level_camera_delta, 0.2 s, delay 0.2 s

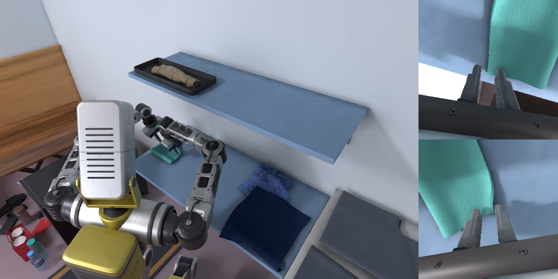R -177 833 956, 12 95 29, 66 -30 69, 22. L -271 832 1045, 28 95 14, -65 30 -69, 22. Base. Camera 873, -2 63 78, 100 3 0

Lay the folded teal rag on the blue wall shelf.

R499494499500500500500 L499494499500500500500 B500500500
